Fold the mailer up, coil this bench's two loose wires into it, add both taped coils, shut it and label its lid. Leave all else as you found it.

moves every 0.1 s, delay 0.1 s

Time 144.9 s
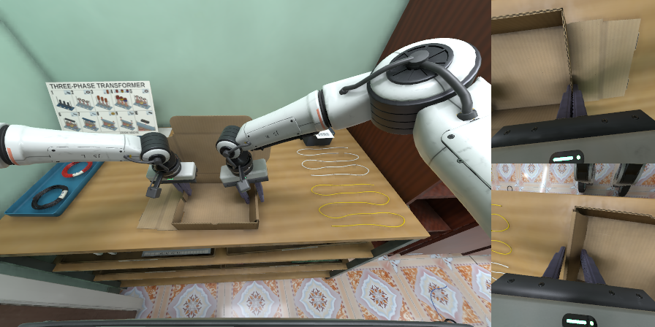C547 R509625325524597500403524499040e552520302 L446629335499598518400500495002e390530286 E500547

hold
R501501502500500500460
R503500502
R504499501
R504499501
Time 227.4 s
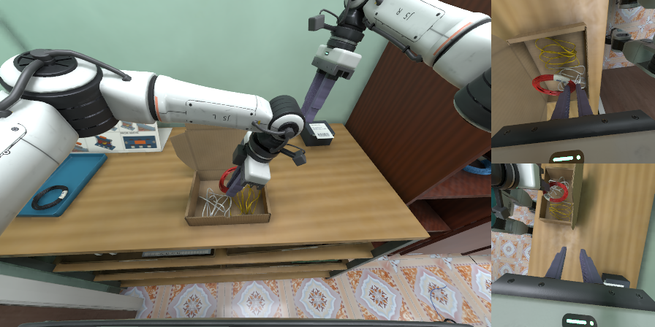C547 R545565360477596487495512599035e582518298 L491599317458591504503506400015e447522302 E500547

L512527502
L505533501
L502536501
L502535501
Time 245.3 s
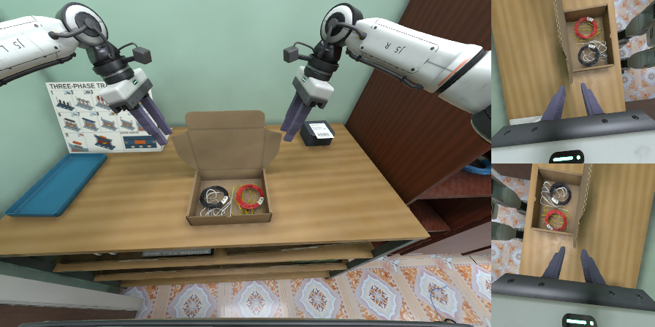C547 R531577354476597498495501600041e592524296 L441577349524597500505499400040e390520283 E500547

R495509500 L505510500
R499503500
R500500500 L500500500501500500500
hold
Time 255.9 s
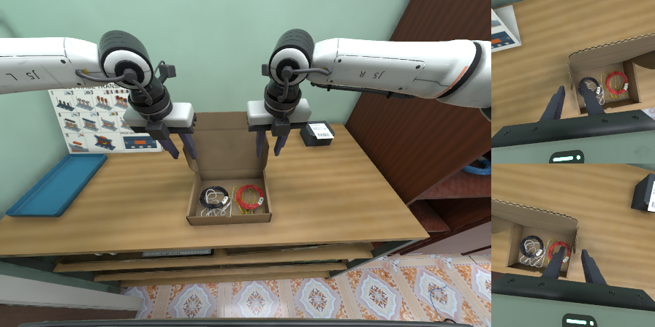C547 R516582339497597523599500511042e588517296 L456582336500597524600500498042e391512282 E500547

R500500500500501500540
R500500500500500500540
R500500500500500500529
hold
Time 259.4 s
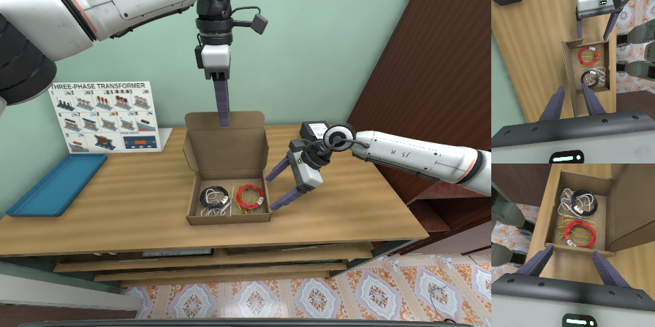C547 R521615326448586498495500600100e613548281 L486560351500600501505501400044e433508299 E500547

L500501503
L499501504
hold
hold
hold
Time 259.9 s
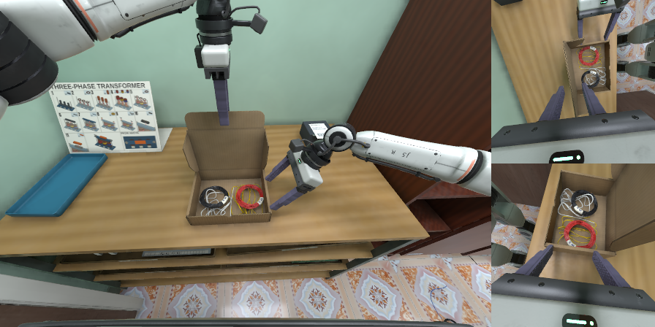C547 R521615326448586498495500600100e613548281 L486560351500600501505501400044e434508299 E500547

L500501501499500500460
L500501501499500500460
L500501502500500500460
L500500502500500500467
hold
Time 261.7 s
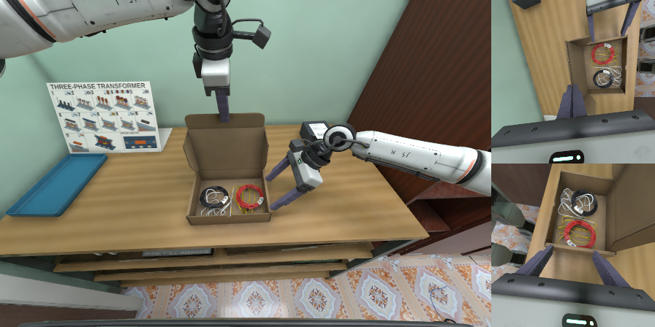C547 R521615326448586498495500600100e613548281 L486561352498595530505531405002e421505296 E500547

L499509505531500502500
L498511505530500502500
L498512506530499502500
L498513506530499502500
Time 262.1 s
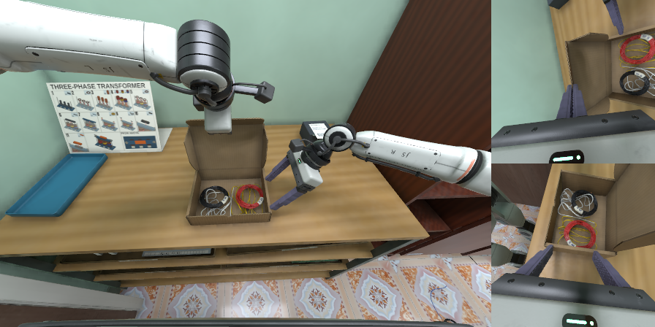C547 R520615326448586498495500600100e613548281 L486564353497565576503576435002e416504294 E500547

L498513506530499502500e524515514
L498514507529499502500
L499513506526499502500e535523515
L499512504521499502500e543509509
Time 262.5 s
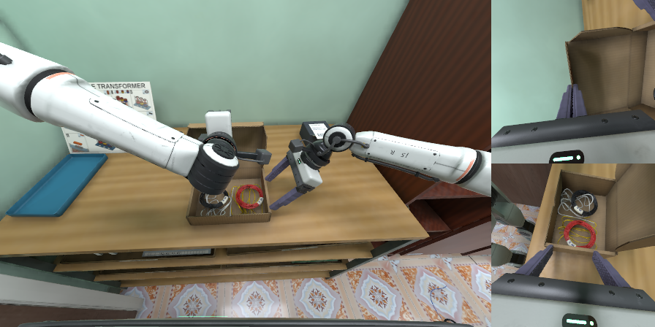C547 R520615326448586498495500600100e613548281 L486568354496529596502596471002e424510298 E500547

L499508503513499501500e541496502
L499505503505499501500e523493499
L499503503
hold
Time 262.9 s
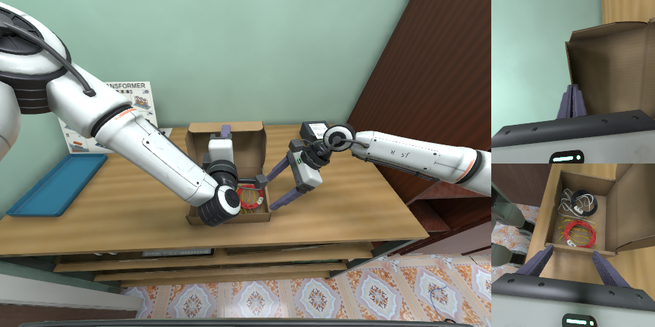C547 R520615326448586498495500600100e613548281 L486570355496507600500600493002e438511300 E500547

L499501501496499500500
L499498497489499500500
L499495493482499499500
L499493490478499499500
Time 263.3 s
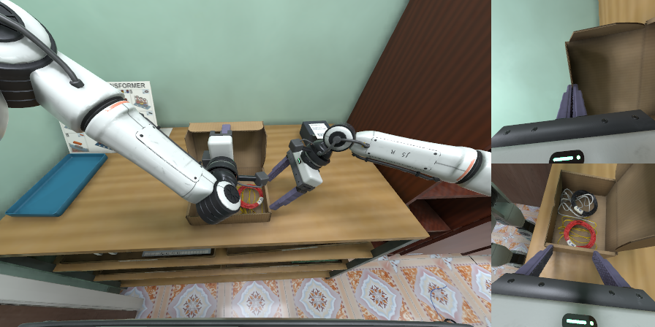C547 R520615326448586498495500600100e613548281 L486569353496518598501598482002e432504297 E500547

L499493489477499499500
L499493487477499499500
L499495488479500499500
L499496491483500500500
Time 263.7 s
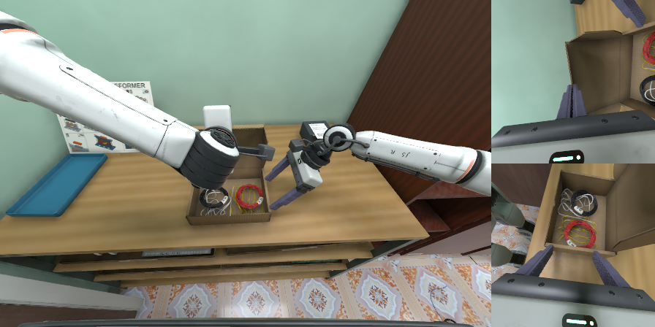C547 R520615326448586498495500600100e613548281 L486565348496547588502588453002e423497292 E500547

L499498495490500500500
L499500498496500500500e498495497
L499501501
hold
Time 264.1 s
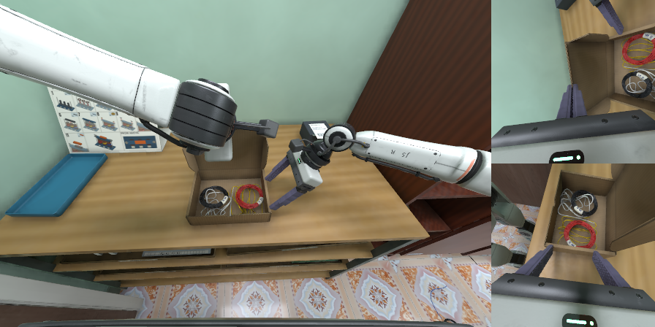C547 R520615326448586498495500600100e613548281 L486564344496561579503579439002e419494289 E500547

hold
L499501502500500500540
L499501502500500500540
L499501502500500500540
L499501502499500500540
L499501502499500500540
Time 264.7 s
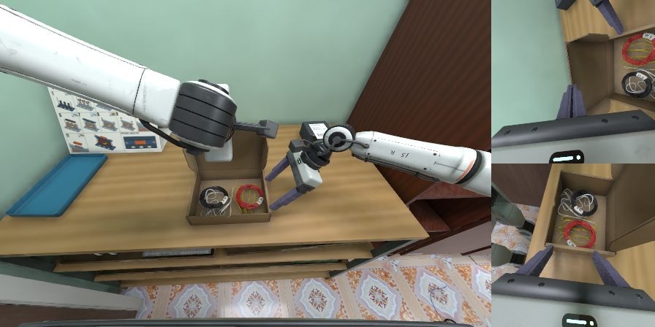C547 R520615326448586498495500600100e613548281 L486564344496561579503579439002e419494289 E500547

L500501502500500500540
L500501502500500500540
L500501501500500500540
L500501501500500500540
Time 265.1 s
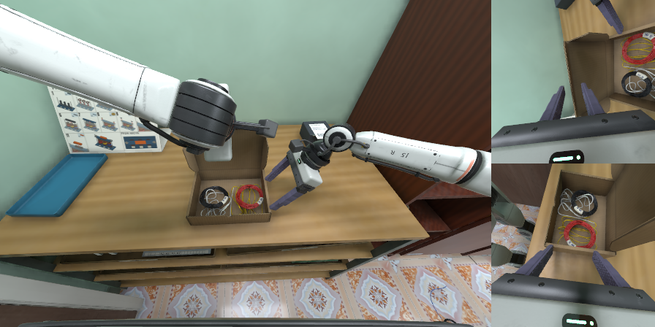C547 R520615326448586498495500600100e613548281 L486564345496562579503579438042e419494289 E500547

L501501501500500500525
hold
hold
hold
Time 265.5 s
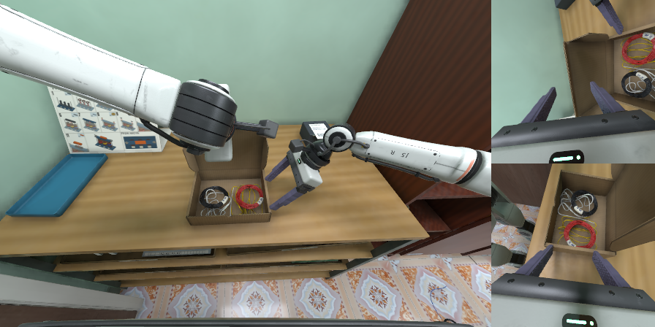C547 R520615326448586498495500600100e613548281 L486564344496562579503579438089e419494289 E500547

hold
L499504505496500500500
L499510512489500500500
L498517517481500499500
L498522519475500498500
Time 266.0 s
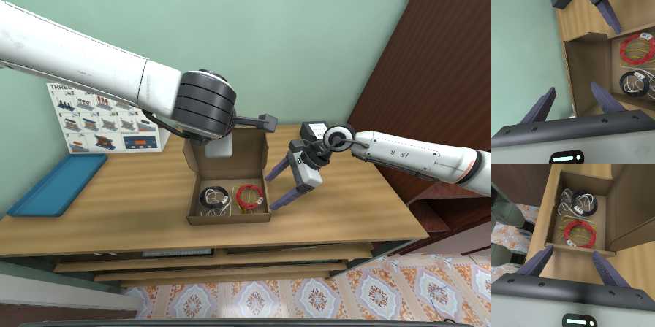C547 R520615326448586498495500600100e613548281 L486566347496567574503574433089e418495290 E500547

L499525513472500498500
L500526501471501498500
L501520483475501499500
L502509466481500499500
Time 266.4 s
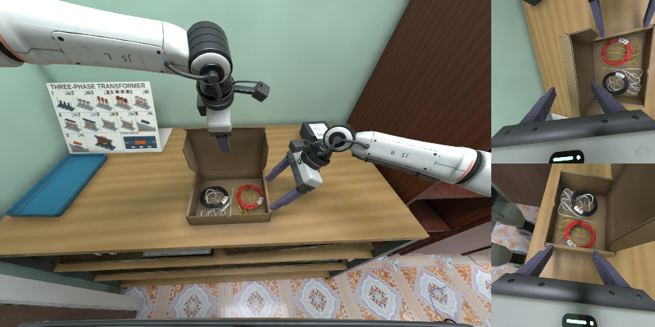C547 R520615326448586498495500600100e613548281 L485576351498591541505541409089e418503294 E500547

L502503455485500499500
L502503451486500500500
L502508449483500500500e497501499
L502515448479500499500e498508502
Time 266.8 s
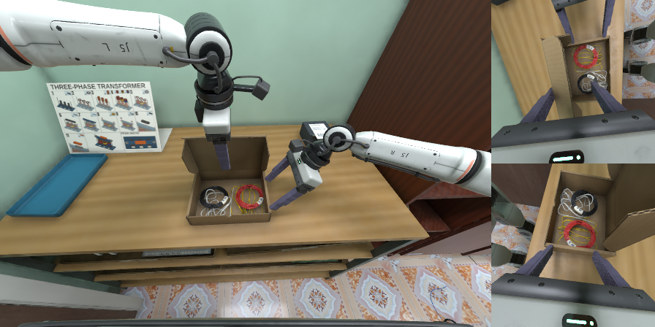C547 R520615326448586498495500600100e613548281 L486578333499599517505517402090e417504294 E500547

L502522454477500499500
L501527464478500499500
L501529477483500499500
L500526494493500500500
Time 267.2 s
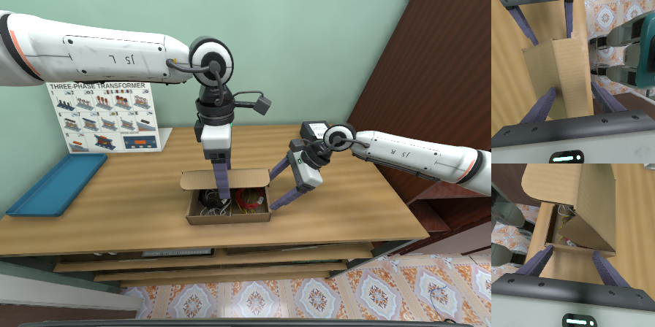C547 R520615326448586498495500600100e613548281 L487586313501599487505487401089e417510296 E500547

L500519502
L500510503
hold
hold
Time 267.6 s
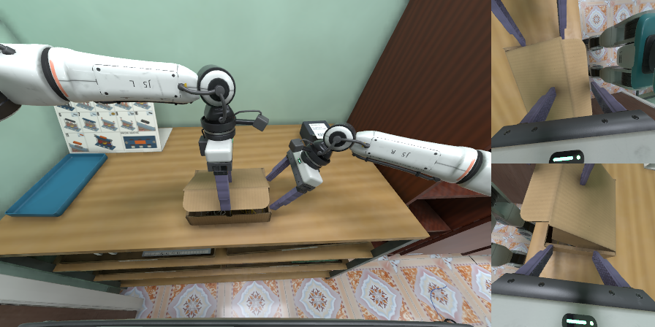C547 R520615326448586498495500600100e613548281 L487593311501598481505481402089e418515298 E500547

hold
L500501501500500500464
hold
hold
hold
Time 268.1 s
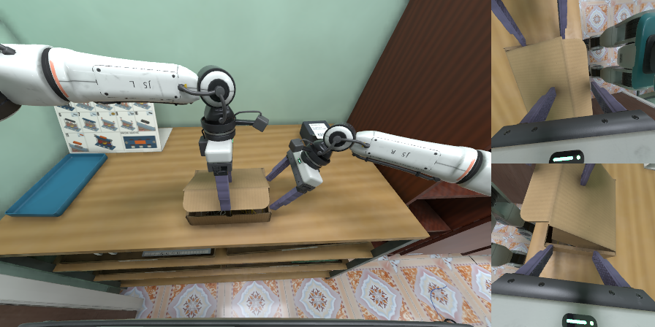C547 R520615326448586498495500600100e613548281 L487593311501598481505481402089e418515298 E500547

hold
hold
hold
hold
L500501501
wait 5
L500502500
hold
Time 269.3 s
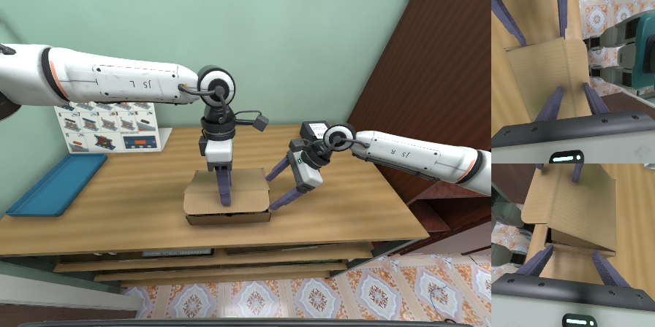C547 R520615326448586498495500600100e613548281 L487593311501598481505481402053e418515298 E500547

hold
hold
L500503500511500500500
L500507501523500501500
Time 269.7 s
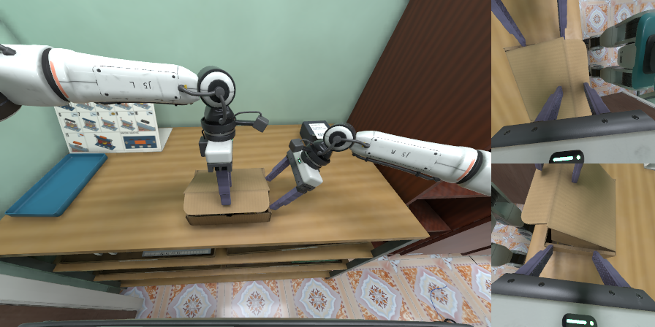C547 R520615326448586497495500600100e613548281 L487594311501599483505483402053e418515298 E500547

L500510503527500501500
L500512506525500501500
L500513510519500501500e509489499
L500513513511500500500
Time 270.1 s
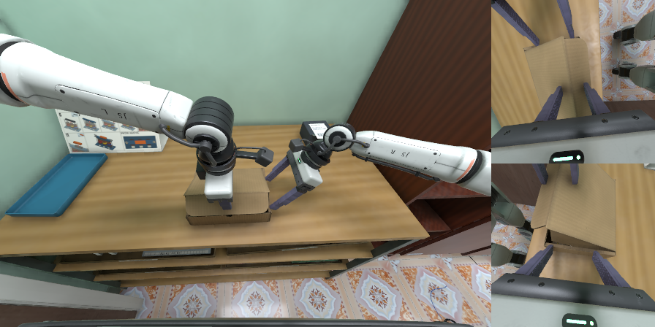C547 R520615326448586498495500600100e613548281 L487598312499598521504521402054e417507295 E500547

L500511515505500500500
L499511514
L500512511502499500500
L500511508503499500500
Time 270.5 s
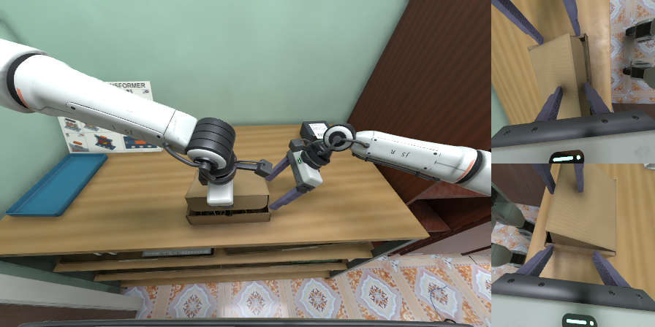C547 R520615326448586498496500600100e613548281 L487603316499596528504528404054e419508296 E500547

L500507506503500500500
hold
hold
hold
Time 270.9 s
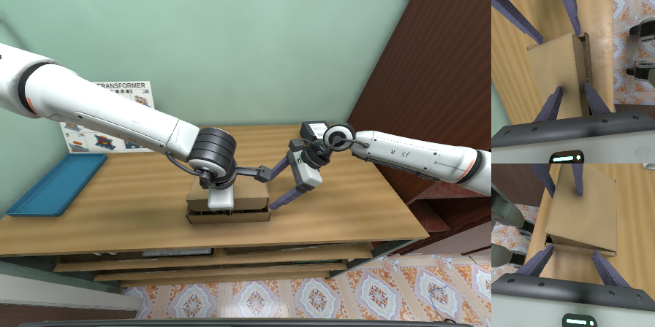C547 R520615326448586498496500600100e613548281 L487605316499595530504531405054e420509297 E500547

L500505505502500500504
L501508503503500500500
L501510502504499500500
L501510501
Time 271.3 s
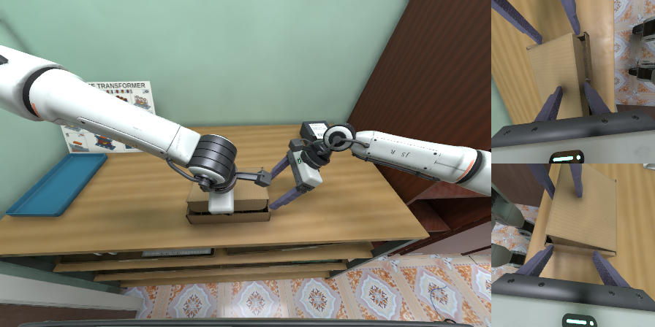C547 R520615326448586498496500600100e613548281 L487606316499594534504534406055e420509297 E500547

L500509496492500500500
L500509490482500500500
L501512485478500499500
L501514482479500499500
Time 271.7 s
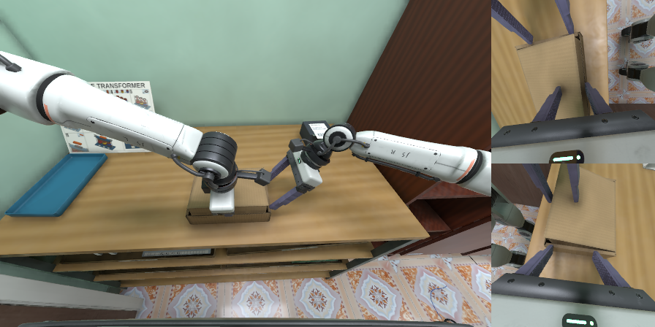C547 R520615326448586498496500600100e613548281 L487610313499598520504520402059e420512298 E500547

L500514487484500499500
L500512494491500499500
L500508497e501504501
L500505498498500500500e503501501
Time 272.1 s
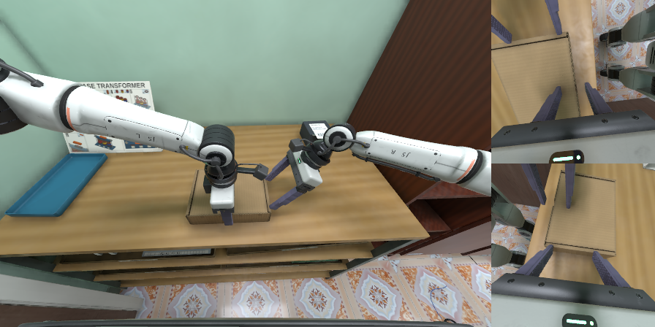C547 R520615326448586498496500600100e613548281 L488614308500600502504502400059e419518299 E500547

Le502502501
hold
hold
R502499499500500498460 L500492499497500500468
R505486500500500498460 L500480499497501500500
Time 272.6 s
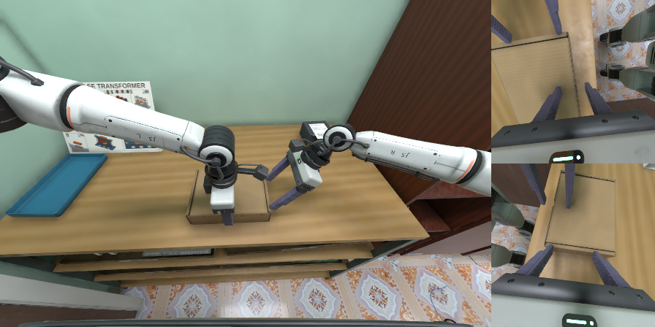C547 R520615326448586498496500600100e613548281 L488614308500600502504502400059e419518299 E500547

R514473504502500498460 L497475504499507500500
R526469509505501497500 L492478507500516500500
R534481521511503496460 L489485511500523500500
R538494533518505495469 L486492513499527500500
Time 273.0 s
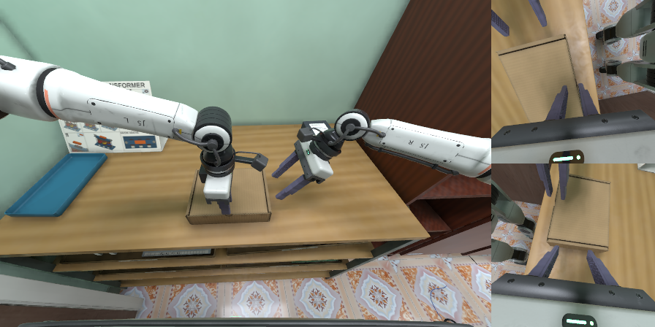C547 R527606328451587501496497600061e617543278 L486605309500600501493501400027e416514297 E500547

R540499539522505494500 L486495514499529500500
R541499539522505493500 L486496514500530500500
R541498538522505492500e513496482 L485496513501530500500e491500496
R541498538522506492500e512497482 L485495514501530500500
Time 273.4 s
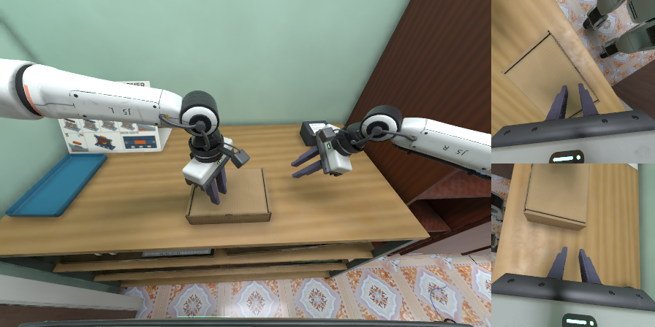C547 R544604343460586531502467595030e624541270 L480602315500600499452500412027e410516295 E500547

R540497538523506493500 L486494514500530500500
R540498537522505493500 L486495513500529501500
R541497538522506493500 L486495513500529501500
R542496538523506493500 L486495514500530500500
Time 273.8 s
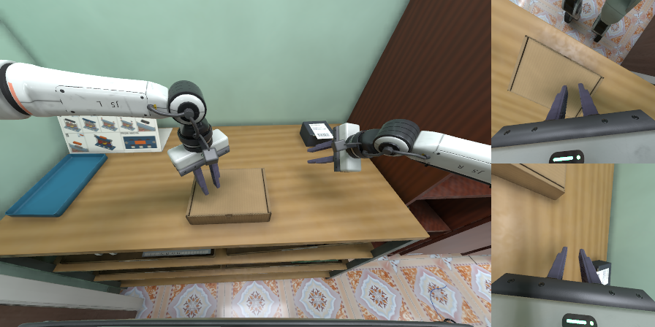C547 R561603359473575561503438578030e628542262 L474600321500600500419500442027e406516293 E500547

R541495537523506493500 L485495513500529500500
R539495535521505493500 L487495512501526500500
R527496525516504495500 L492497508501518501500
R514498514510502497500 L496499504500509501500
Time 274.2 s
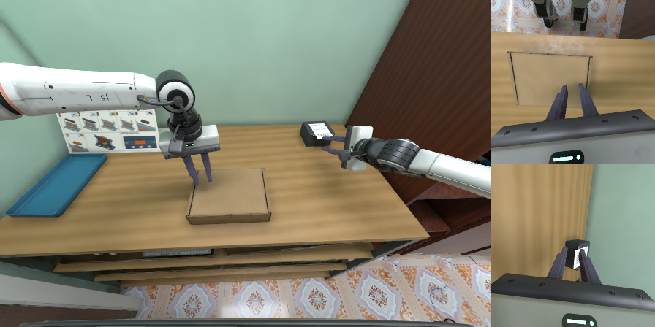C547 R579601375485553583501416554030e630547258 L468598326501600500402501480027e402518291 E500547

R507499510507501498500e496525495 L498500502500504500500
R507499510506501499500e493539490 L498500502500503500500
R510502509506502498500e489545488 L498499502500504500500
R511500509507502498500e486543488 L499499502500504500500
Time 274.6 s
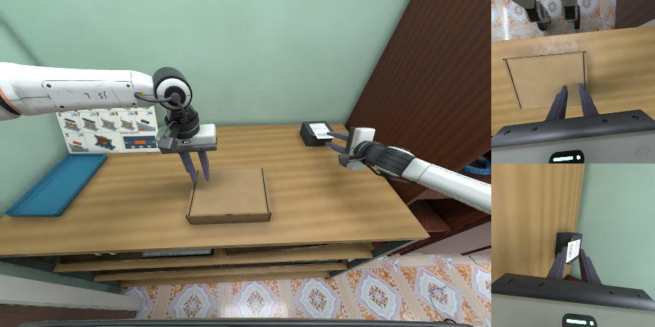C547 R584600381488543590499410543030e628557256 L466597328500600500400500490027e402518291 E500547

R512500508506502499500e483542489 L498500501500504500500
R509504510508502499500e472552488
R508513510510502499500e460559487
R508519509511502500500e456553488
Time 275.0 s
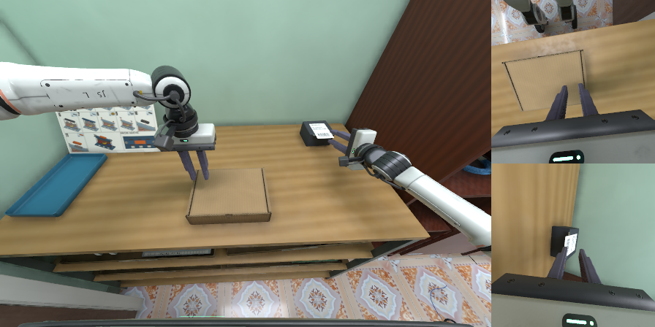C547 R588602385491532594498405532030e615583250 L465597328500600500400500496027e401518291 E500547

R506520508511501500500e462539492 L500500500
R502519507510501500500e469526497
R500513505506501500500e480515499
hold
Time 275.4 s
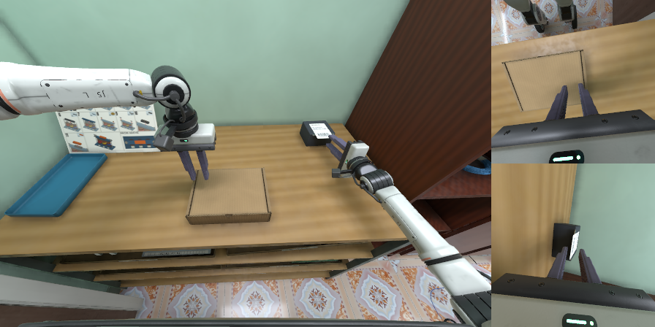C547 R590610388492519598499402519030e604594248 L465597328500600500400500496027e401518291 E500547

L500500500
hold
hold
hold
hold
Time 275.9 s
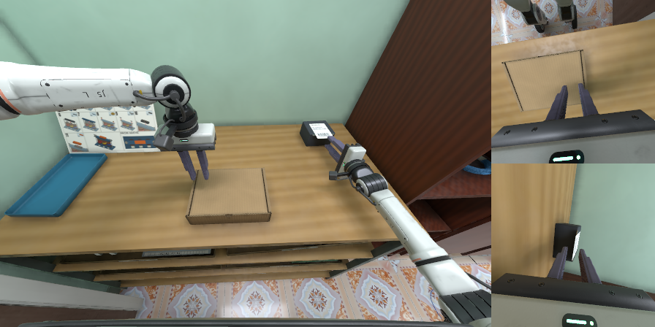C547 R590611389493518598499402518030e602595248 L465597328500600500400500496027e401518291 E500547

hold
L500499499
hold
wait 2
R499501506
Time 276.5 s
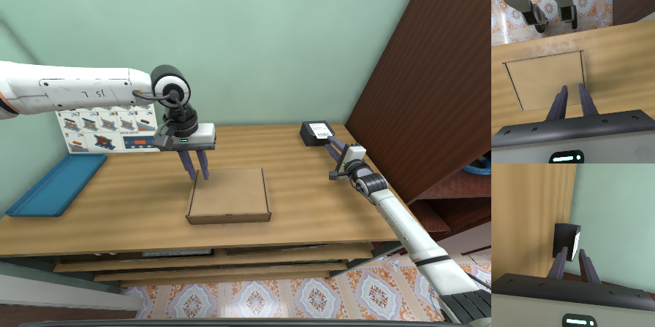C547 R590611389493518598499402518030e602595248 L465597328500600500400500496027e401518291 E500547

R499501512
R499501514e493499514
R498501514e492500513
R498501514e493498514
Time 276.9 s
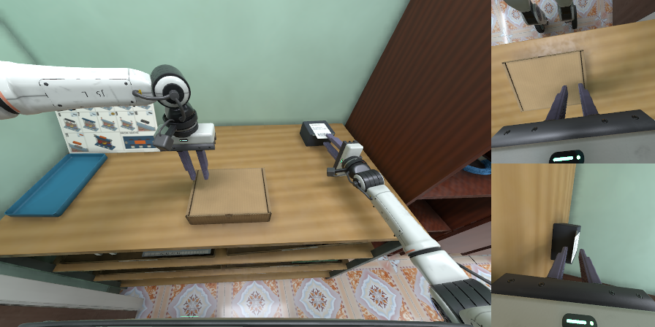C547 R590611394493518598499402518030e601595252 L465597328500600500400500496027e401518291 E500547

R499502512e495497512
R500501507e497498507
hold
hold
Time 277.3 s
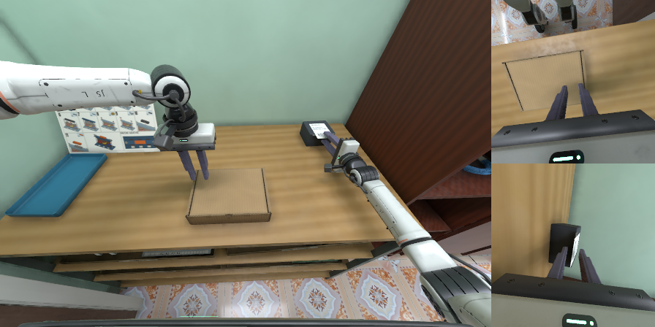C547 R589611398493518598499402518030e598594257 L465597328500600500400500496027e401518291 E500547

R499500500
R499500500500500500470
R500500500
hold
hold
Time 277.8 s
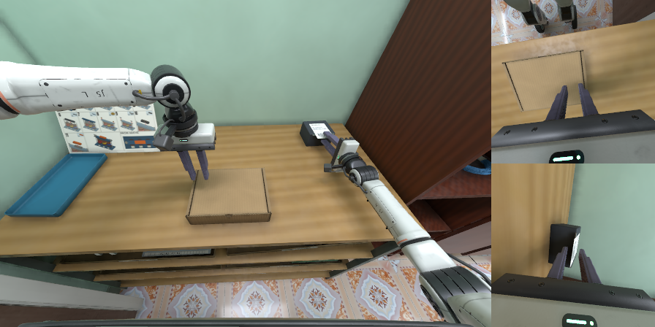C547 R589611398493518598499402518030e598594257 L465597328500600500400500496027e401518291 E500547

hold
R500501500500500500500
hold
hold
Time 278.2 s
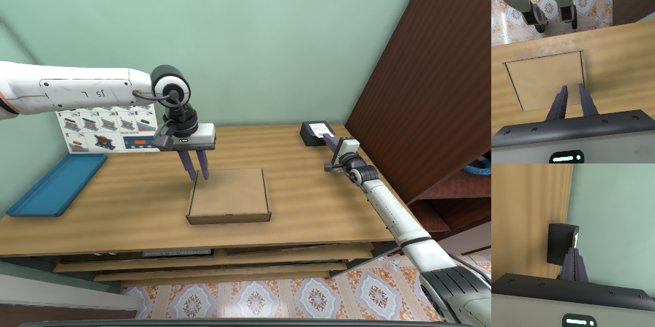C547 R589610398493516598499401516000e598594257 L465597328500600500400500496027e401518291 E500547

hold
hold
R500503499
R501498494495500500500
R501490489493500500500e504502491
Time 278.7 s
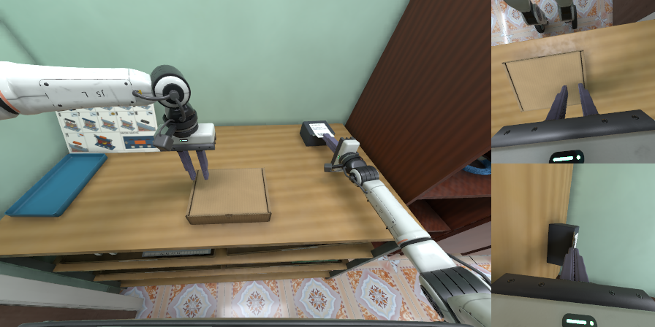C547 R589610397493519598499402518000e599594256 L465597328500600500400500496027e401518290 E500547

R501479484494500499500e505502489
R499471485496499499500e509498491
R491471484497494500500e519491490
R480476479498489500500e529483488
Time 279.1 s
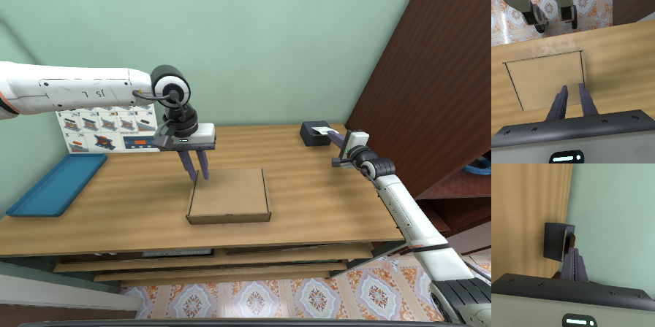C547 R589601392492525596498403525000e601594253 L465597328500600500400500496027e401518291 E500547

R465485474499482499500e539472487
R455493471500477499500
R457498472500477500500
R462500474499479500500e532459500
